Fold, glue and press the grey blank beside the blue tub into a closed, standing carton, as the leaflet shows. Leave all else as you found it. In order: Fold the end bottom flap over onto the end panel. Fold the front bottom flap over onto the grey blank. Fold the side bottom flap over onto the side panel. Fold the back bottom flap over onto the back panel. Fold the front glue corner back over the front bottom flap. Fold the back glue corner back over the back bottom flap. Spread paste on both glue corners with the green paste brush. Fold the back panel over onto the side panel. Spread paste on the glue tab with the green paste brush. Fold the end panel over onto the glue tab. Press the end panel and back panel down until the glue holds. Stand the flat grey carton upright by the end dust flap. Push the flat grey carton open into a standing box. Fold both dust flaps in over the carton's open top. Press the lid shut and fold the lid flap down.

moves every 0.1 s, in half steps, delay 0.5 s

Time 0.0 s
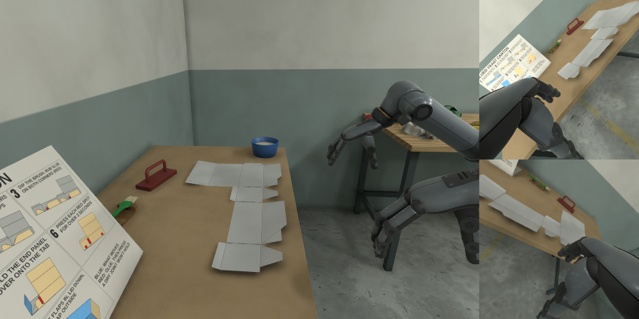C521 R582580443500600500407500536096t517487622i529606624m506607625r482607621e684573423 L566568334500600500593500464096t517513622i529394623m506393625r482393621e626590286

hold
B500500497
B500500489
B500500476
R502500501 B500500463
R504500502 B500500453
R504500502 L503500504 B500500444
B500500437
R502500501 B500500430
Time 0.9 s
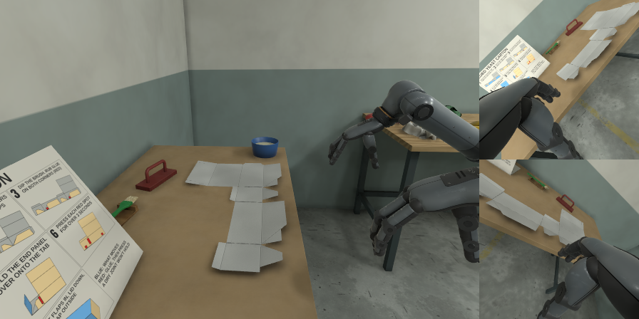C521 R584580444500600500407500537096t517487622i529606623m506607625r482607621e685573423 L566568336500600500593500463096t517513622i529394623m506393625r482393621e626590287

B500500426
B500500422
B500500420
B500500420
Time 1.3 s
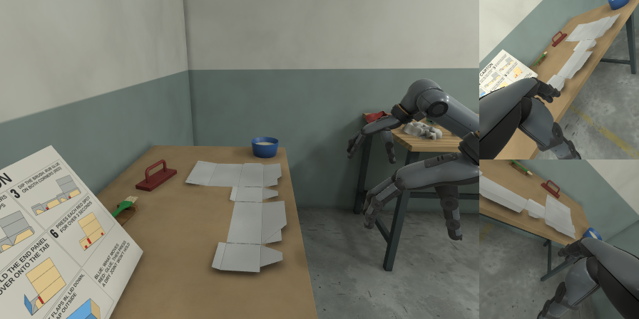C521 R604580456500600500414500551096t517487622i529606623m506607625r482607621e699573421 L571568352500600500586500449096t517513622i529394623m506393625r482393621e622590293

L500498500 B500500422
B500500426
B500500431
B500500438
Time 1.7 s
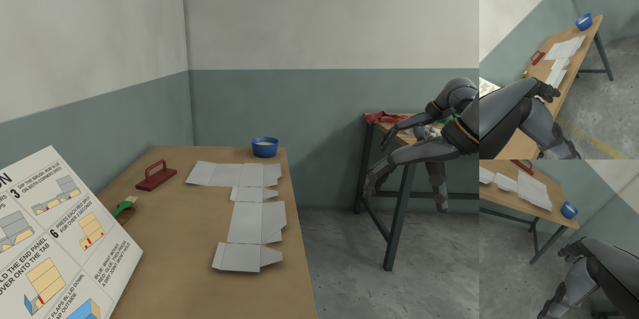C521 R642580469500600500429500571096t517487622i529606623m506607625r482607621e727573410 L583568377500600500571500429096t517513622i529394623m506393625r482393621e618590309

B500500447
B500500457
B500500468
R496500500 L496500498 B500500479
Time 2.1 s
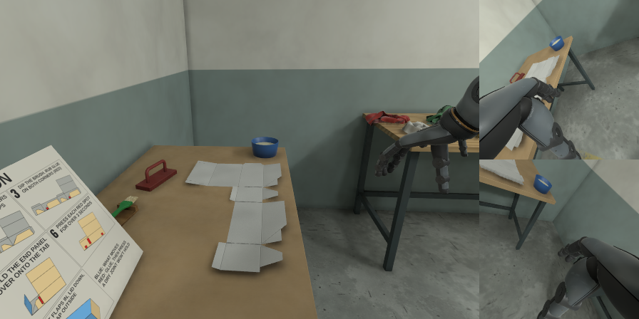C521 R677580473500600500447500584096t517487622i529606623m506607625r482607621e746573396 L599568396500600500554500416096t517513622i529394623m506393625r482393621e618590321

B500500490
R496498500 L496502498 B503500498
B509500501
B517500501
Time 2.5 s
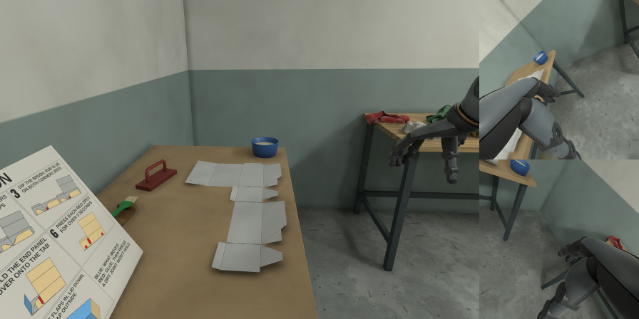C521 R698580471500600500458500591096t517487622i529606623m506607625r482607621e757573386 L610568405500600500542500409096t517513622i529394623m506393625r482393621e619590329

B525500501
B533500500
B540500500
B546500500
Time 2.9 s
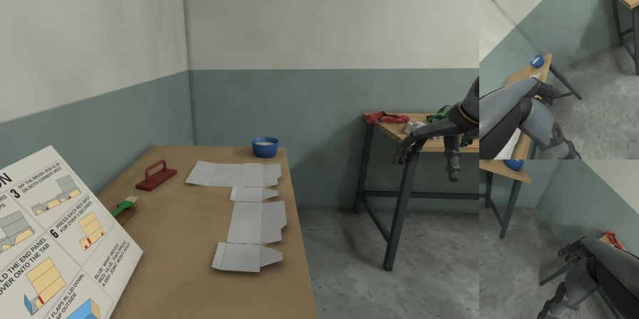C521 R700580471500600500460500592096t517487622i529606623m506607625r482607621e757573386 L611568407500600500540500408096t517513622i529394623m506393625r482393621e619590331

L499500502 B552500500
B557500500
B562500500
B565500500
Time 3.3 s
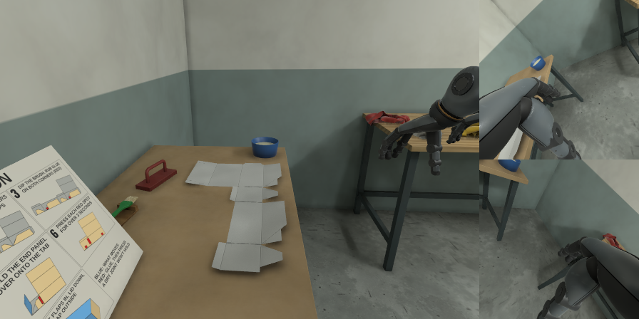C521 R694580484500600500460500592096t517487622i529606623m506607625r482607621e752573398 L606568419500600500540500408096t517513622i529394623m506393625r482393621e613590343

B568500500
B571500500
B572500500
B573500500
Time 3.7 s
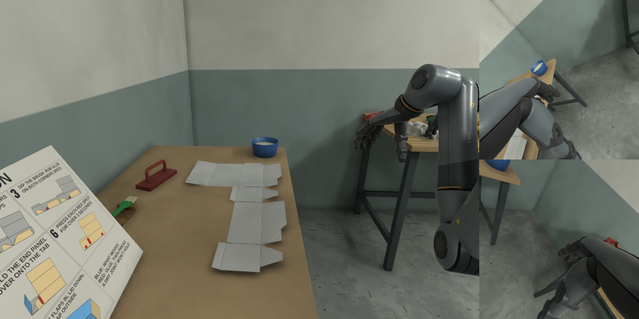C521 R685580506500600500460500592096t517487622i529606623m506607625r482607621e742573421 L596568442500600500540500408096t517513622i529394623m506393625r482393621e604590366

B571500500
R501500498 B571500501
B568500501
B565500500
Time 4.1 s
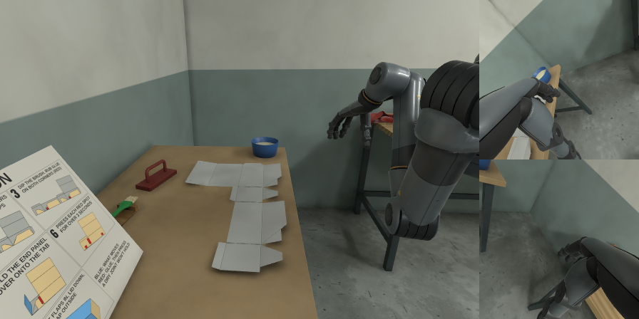C521 R674580530500600500460500592096t517487622i529606623m506607625r482607621e733573441 L586568466500600500540500408096t517513622i529394623m506393625r482393621e595590386

B562500500
B556500500
B551500500
B546500500
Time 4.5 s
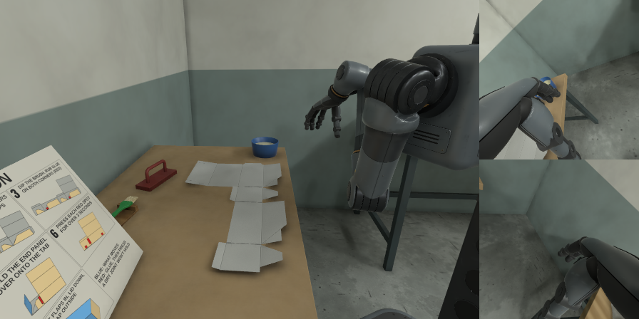C521 R662580559500600500460500592096t517487622i529606623m506607625r482607621e721573469 L573568494500600500540500408096t517513622i529394623m506393625r482393621e583590414

B539500500
B531500500
B524500500
B517500500
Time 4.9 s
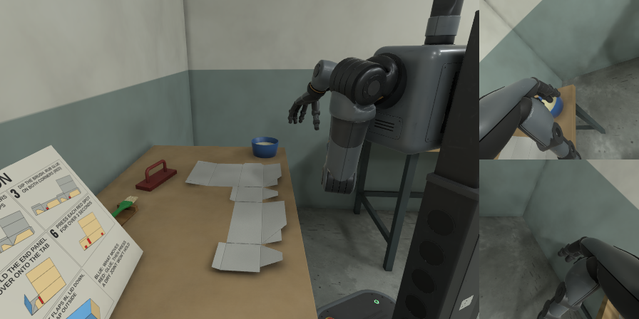C521 R651580583500600499460500592096t517487622i529606623m506607625r482607621e710573494 L563568518500600499540499408096t517513622i529394623m506393625r482393621e572590439

B509500500
B503500502
B500500508
B499500518
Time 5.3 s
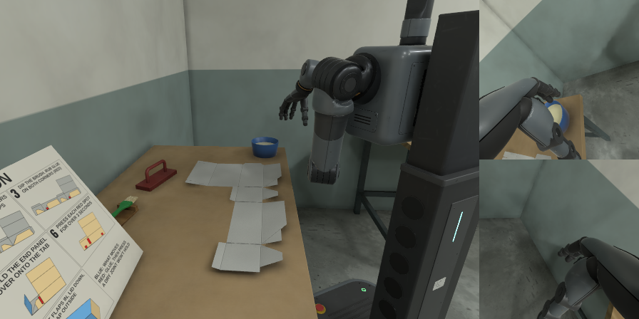C521 R645581597500600499460501592096t517487622i529606623m506607625r482607621e703573510 L556568533500600499540499408096t517513622i529394623m506393625r482393621e565590455

B500500530
R496500500 B500500539
B500500548
L499500497 B500500555
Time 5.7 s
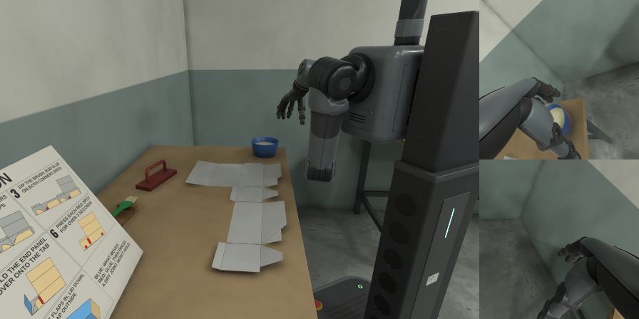C521 R643580600500600500459500591096t517487622i529606623m506607625r482607621e701573515 L555568535500600500541500409096t517513622i529394623m506393625r482393621e563590459

R498498499 B500500562
L498500499 B500500567
B500500572
L498500499 B500500577
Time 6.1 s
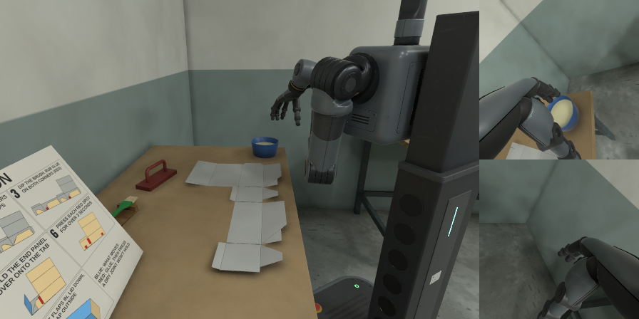C521 R626580602500600500450500586096t517487622i529606623m506607625r482607621e693574523 L545568528500600500550500414096t517513622i529394623m506393625r482393621e562590453

B500500580
B500500582
B500500583
B500500583
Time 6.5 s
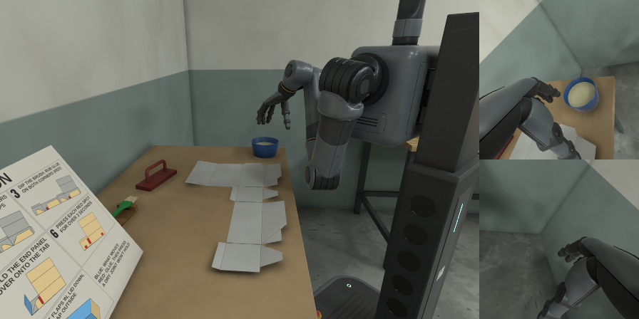C521 R595580600500600500434500575096t517487622i529606623m506607625r482607621e676573536 L531568512500600500566500425096t517513622i529394623m506393625r482393621e562590441

B500500581
B500500578
B500500573
B500500568
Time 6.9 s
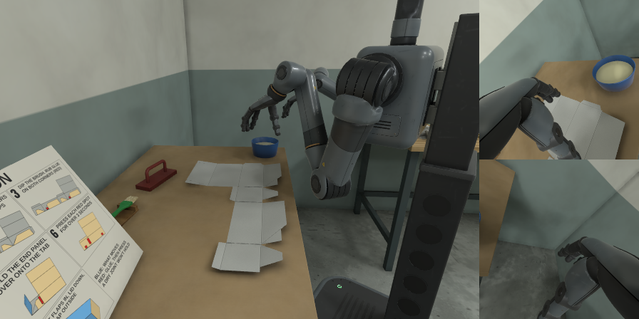C521 R558580590500600500418500557096t517487622i529606623m506607625r482607621e653573548 L517568488500600500582500443096t517513622i529394623m506393625r482393621e565590428

B500500561
B500500554
B500500547
R502500501 B500500539
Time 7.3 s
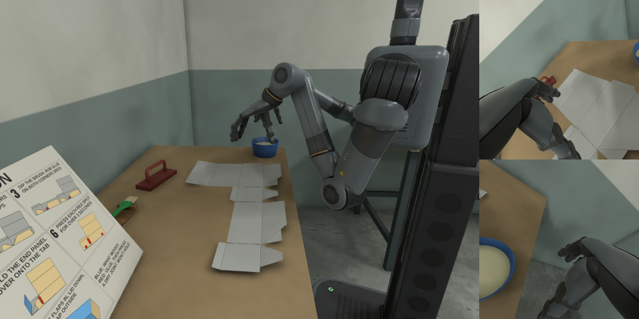C521 R530580574500600500408500539096t517487622i529606623m506607625r482607621e634573552 L511568467500600500592500461096t517513622i529394623m506393625r482393621e569590418

B500500530
L501498503 B500500519
R501500503 B500500509
R503500504 L501500503
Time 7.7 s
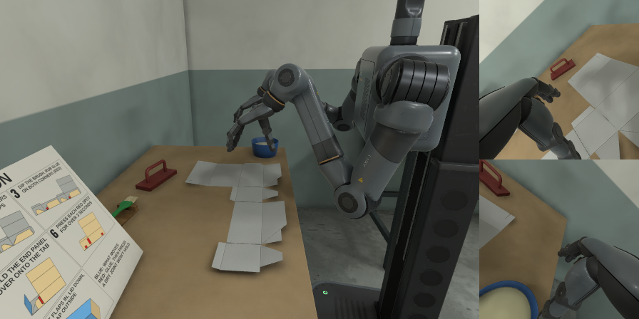C521 R507580555500600500402500520096t517487622i529606623m506607625r482607621e610573553 L509568445500600500598500480096t517513622i529394623m506393625r482393621e576590408

hold
hold
hold
hold
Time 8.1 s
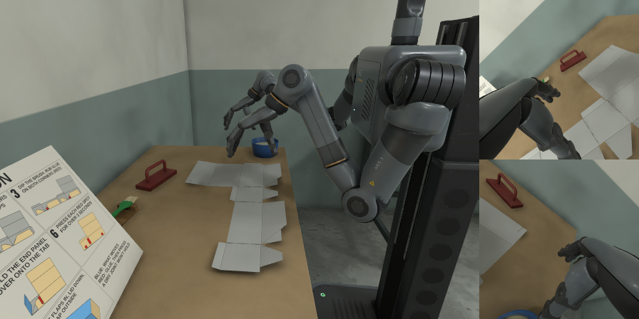C521 R500580547500600500401500514096t517487622i529606623m506607625r482607621e603573552 L509568438500600500599500486096t517513622i529394623m506393625r482393621e578590406

hold
Re504494497 Le509494496
R500502500e507488495 L500502500e516488491
Re510484494 Le521484486
Re512480495 Le522480485
Re513476493 Le525476484
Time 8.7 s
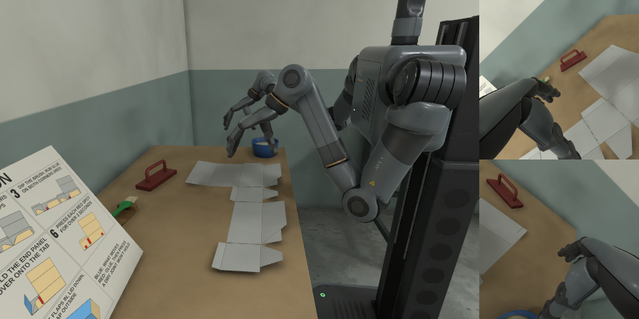C521 R500580548500600500401500514096t517487622i529606623m506607625r482607621e603573552 L509568439500600500599500486096t517513622i529394623m506393625r482393621e578590406

Re511474492 Le528472481
Re512470491 Le532468479
Re515468490 L503500499e534464480
Re512468491 Le534462480
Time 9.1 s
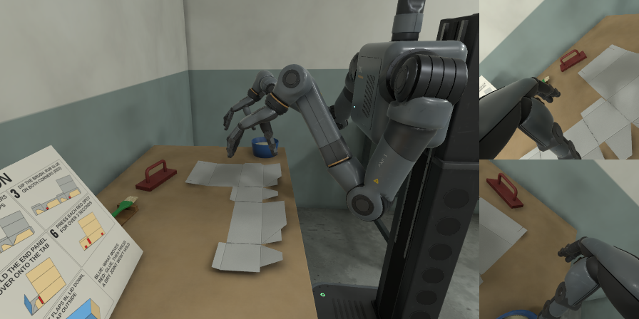C521 R500580548500600500401500514096t517487622i529606623m506607625r482607621e605570551 L509568439500600500599500486096t517513622i529394623m506393625r482393621e582587403

Re512466491 Le531462481
Re512466491 Le529460480
Re510466490 Le527460480
Re510466490 Le526458482
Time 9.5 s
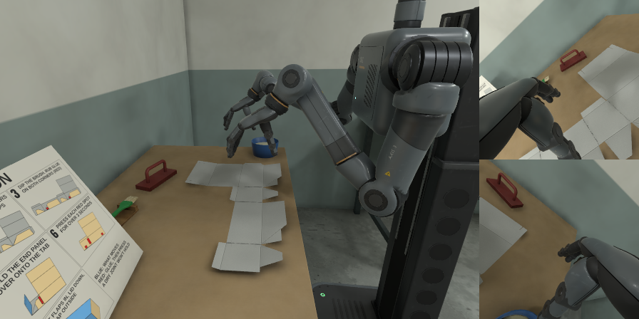C521 R500580548500600500401500514096t517487622i529606623m506607625r482607621e608564549 L509568439500600499599500486096t517513622i529394623m506393625r482393621e588580399

Re510466490 Le525458484
R500500500e508466490 L502500501e524458486
Re507468492 Le521460486
Re507472492 Le516466488
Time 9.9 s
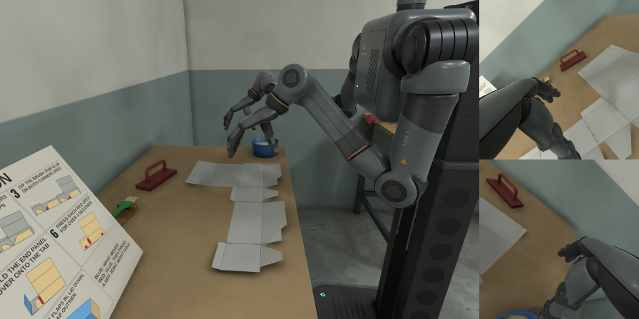C521 R500580548500600500401500514096t517487622i529606623m506607625r482607621e610558548 L509568439500600499599500486096t517513622i529394623m506393625r482393621e593574396

Re504478493 L500500500e512472491
R500498500e503482495 L500498500e508478493
Re502488496 Le506484497
L500498500
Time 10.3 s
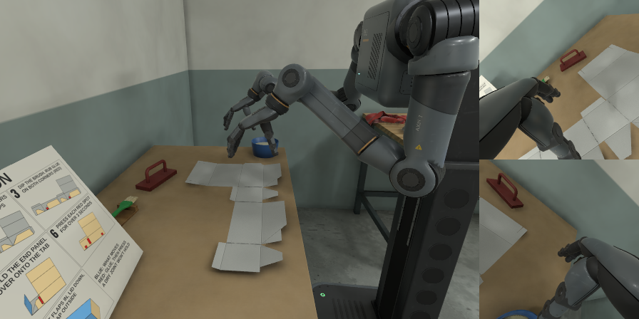C521 R500580548500600500401500514096t517487622i529606623m506607625r482607621e612549545 L509568439500600499599500486096t517513622i529394623m506393625r482393621e599563392

hold
hold
hold
Lt501500500i500499500
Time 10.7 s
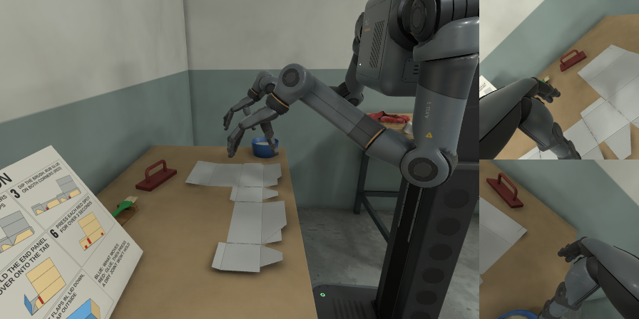C521 R500580548500600500401500514096t517487622i529606623m506607625r482607621e613546544 L509568439500600499599500486096t517513622i529394623m506393625r482393621e601558390

Lt520488503i501493497m500496500r500499500
Lt550459496i502480489m500486497r499492497
Lt559429478i503472482m500473491r498484493
Lt535411458i504468474m500464482r497471483
Lt498422456i502480482m500473484
Lt480452472m500483487
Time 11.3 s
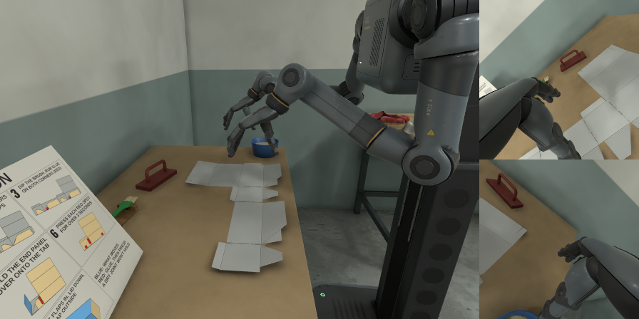C521 R500580548500600500401500514096t517487622i529606623m506607625r482607621e613545544 L509568439500600499599500486096t518512622i529394623m506393625r482393621e601558390

Lt488483490m500493493r499495495
Lt492497502i499504504m500507506r500501500
Lt492507511i499511510m500552523r503531516
L501500498501500498500t484513516i497523518m500598502r508581508
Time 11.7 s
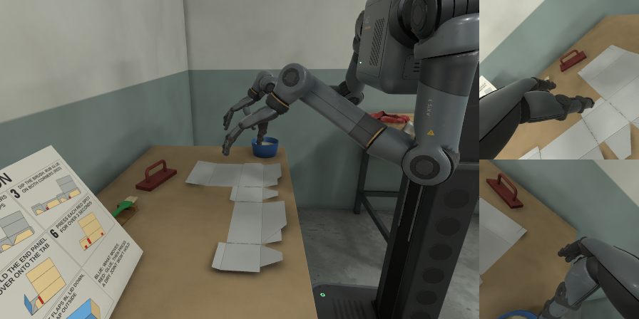C521 R500580548500600500401500514096t517487622i529606623m506607625r482607621e613545544 L509568439500600499599500486064t582447603i532369608m506366616r480376614e601558390

Lt476518514i497525517m500596454r508596467
L500500500t479514508m500558443r505566441
Lt485510504i499510505r501522450
Lt494505501i500505502m500501490
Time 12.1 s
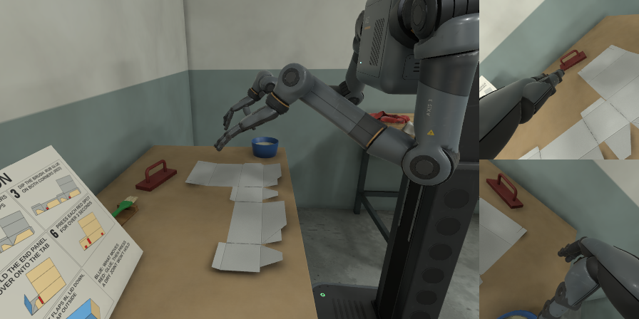C521 R500580548500600500401500514096t517487622i529606623m506607625r482607621e613545544 L509568439500600499599500486028t565403578i533361600m506355609r479363604e601558390

Lt497502501m500500494r500499494
Rt501500500i500501500 Lt499501500m500499495
Rt520512503i501507497m500504500r500501500
Rt550541496i502520489m500514497r499509497
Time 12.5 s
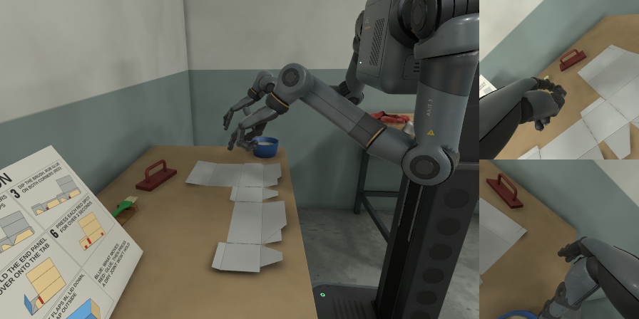C521 R500580548500600500401500514096t517487622i529606623m506607625r482607621e613545544 L509568438501600500599499486000t542418594i530385618m506460579r487462581e601558390

Rt559571478i503528482m500527491r498516493
Rt535589458i504532474m500536482r497529483
Rt498578456i502520482m500527484
Rt480548472m500516487
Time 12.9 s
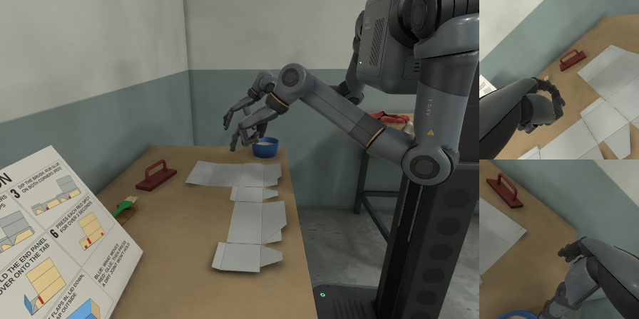C521 R500580548500600500401500514096t518488622i529606623m506607625r482607621e613545544 L509568439501600500599499486000t535423595i530390620m506460565r487462560e601558391

Ri500500499m500507493r499505495
Rt492503502i500499501m500493506r500499500
Rt493492511i499489509m500444522r503469516
Rt487485516i498484512m500399498r508419508
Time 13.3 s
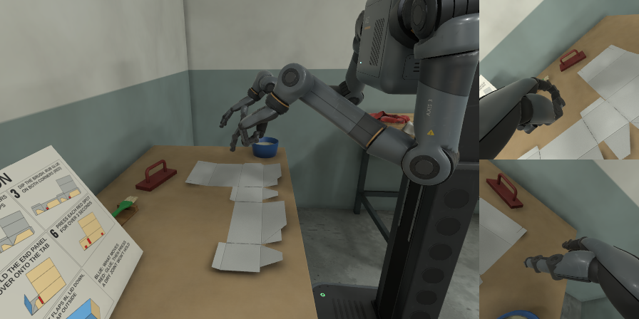C521 R500580548500600500401500514055t583568594i533636604m506641612r480630610e613545544 L509568439501600500599499486000t535423595i530390620m506460565r487462560e601558391

Rt477481514i498482512m500405456r508404467
Rt480486509i498486508m500447441r505435442
Rt486494501i499493503r501478449
Rt494496501i500498500
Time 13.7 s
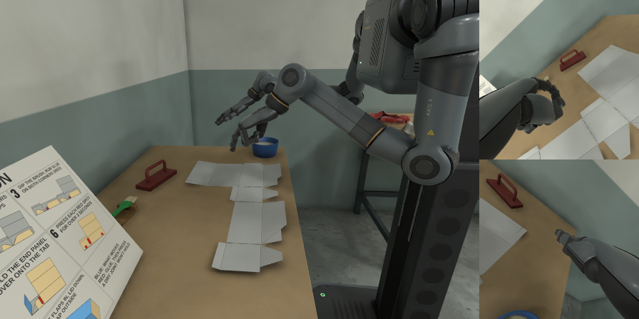C521 R500580548500600500401500514027t563600576i533637603m506649605r479638603e613545544 L509568439501600500599499486000t535423595i530390620m506460565r487462560e601558391

Rt497497501i500499500m500500496
R503502490500498500500t499498501i500501499m500500498r500500498 L505504491499500502500e508496481
R508508456502490496500t499499500i500503498 L521520457502500505500e532486429
R514514421501482494500i500504498 L538536423502502508500e571474400
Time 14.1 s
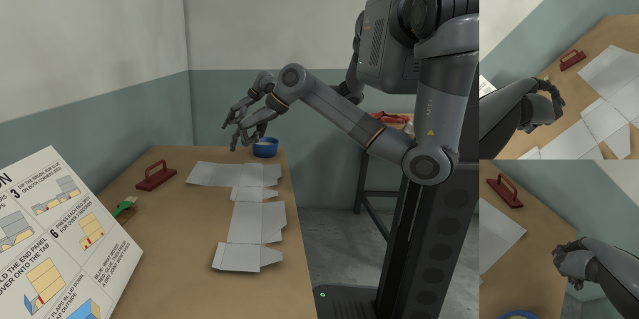C521 R500580548500600500401500514000t540580594i530612621m506540572r487537572e613545544 L509568439501600500599499486000t535423595i530390620m506460565r487462560e601558391

R516514404501480494500 L546544404504502509500e598458408
R517514402501480494500 L546544404504502509500
R515518406501480494500 L545544406501502510500
R514520407501478494500 L543544409501502510500
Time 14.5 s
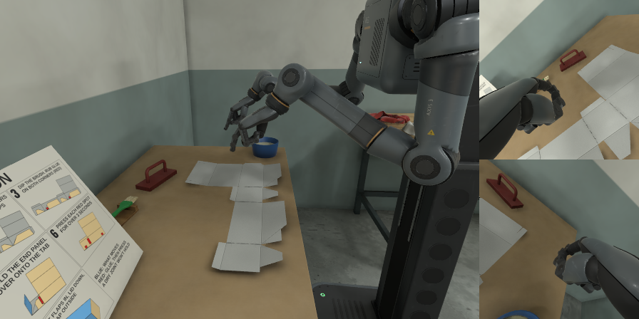C521 R500580547500600500401500513000t536578595i529606623m506540565r487537560e613545544 L509568438500600499599500486000t535423595i530390620m506460565r487462560e602557389

R514518407501478494500 L542544411501500510500
R515518406501480494500 L541546408501500510500
R515518406501480494500 L542546407501502510500
R513518405499480493500 L543546405501502510500
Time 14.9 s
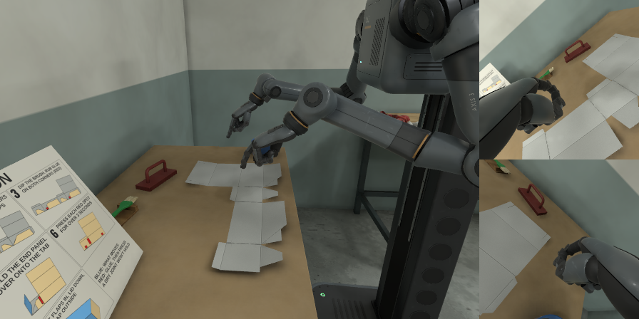C521 R504584526505600501400505498000t535577594i529606623m506540565r487537559e613547540 L518578417493600502599508485000t535423595i530390620m506460565r487462560e625545366

R511518406499480493500 L542544407501500510500
R510518403501478494500 L542546407501500510500
R511518406502478492500 L538548409501500510500
R512518404499480493500 L534556416502500508500
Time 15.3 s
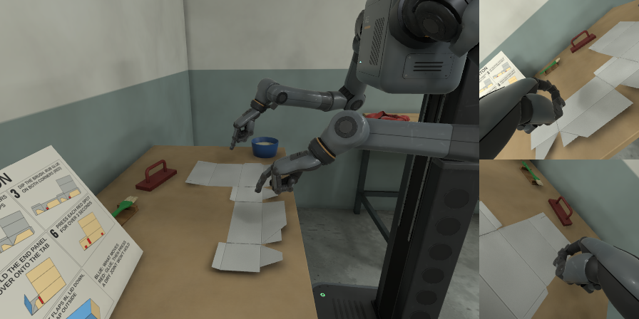C521 R507588506509599504402510482000t535577594i529606623m506540565r487537559e610550536 L527588397485599503598515484000t535423595i530390620m506460565r487462560e642529358

R512518402499480493500 L522578444502500505500
R511524408501480494500 L509588475
R507544429500484496500 L501556494499500502500
R504562452499490497500 L499520502
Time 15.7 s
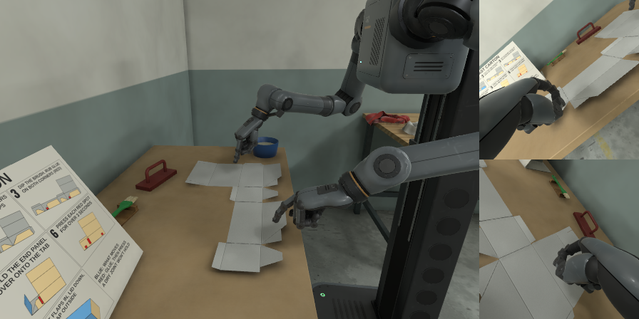C521 R510592486513599507407515467000t535577594i529606623m506540565r487537559e603552530 L536598376478598504596522483000t535423595i530390620m506460565r487462560e649518355

R503554479 Li500502501
R501534494 Li500502501
R500516500500500500500i500503498
R501514503i501504497 Li500502502
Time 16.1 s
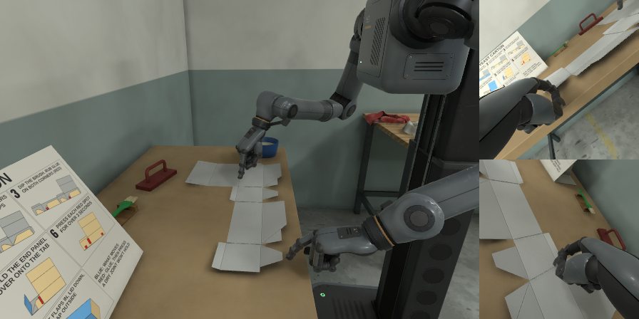C521 R512597465517598510413520454000t535577594i529606623m506540565r487537559e597554523 L540613366475597506595526483000t535423595i530389620m506460565r487462560e647522357

Ri501505497 Li500503502
Ri501506496
Ri501506496 L495504502
Ri501506495 L485502499
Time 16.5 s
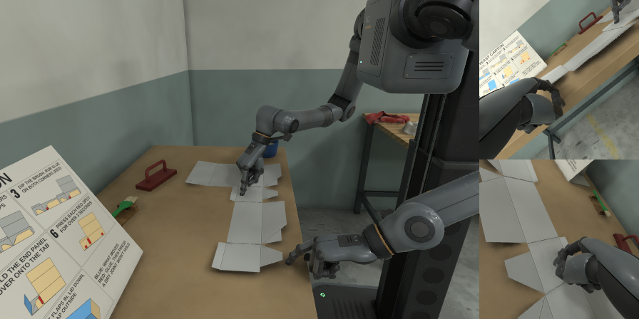C521 R512605461517598510415519451000t535577594i529605624m506540565r487537559e597554521 L540614366473596505595527483000t535423595i530389620m506460565r487462560e647523358

R500512500i501507494 L476498498
Ri501507494 L471496498i500502501
Ri501506494 L470492500
Ri501509494 L471490503i500501500
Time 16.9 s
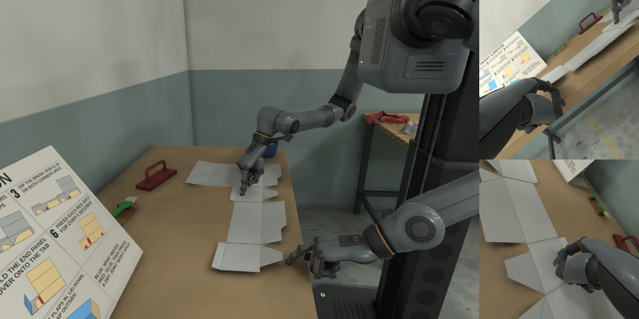C521 R513605461516598509415518451000t535577594i529606624m506540565r487537559e597554521 L540614366473596506595528483000t535423595i530389620m506460565r487462560e647523358

Ri500503498 L470486504499500497500
R501506503i500502501 L461472504498500495500i500499499
Ri500498503 L451464505499500493500i500498499
L441478504499500493500
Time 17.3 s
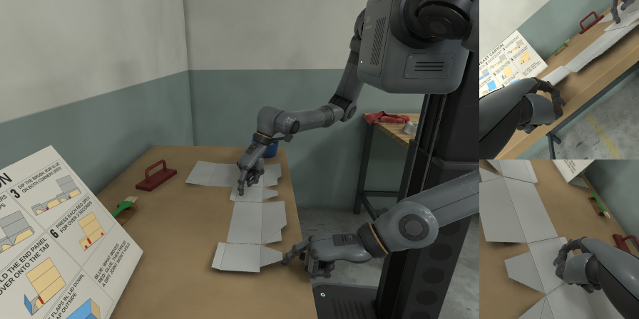C521 R513606461516598509415518451000t535577594i530610619m506540565r487537559e597555521 L536613366474596505595527483000t535423595i529391621m506460565r487462560e645524356

Ri500497503 L438500505498500492500
Ri500497503 L443522503498500492500
Ri500496503 L458536502498500492500
Ri500495502 L477526501
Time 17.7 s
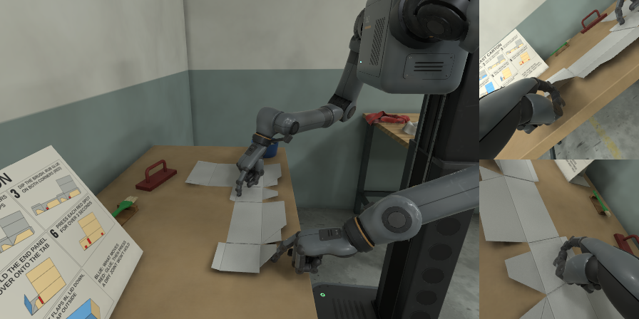C521 R513606461517598510415519451000t535577594i530616615m506540565r487537559e597554521 L528608367477597505596524483000t535423595i529392621m506460565r487462560e638524349

L493500501
Ri500498501 L500462500
Ri499494503 L504436509500502500500
L525454541502506501500
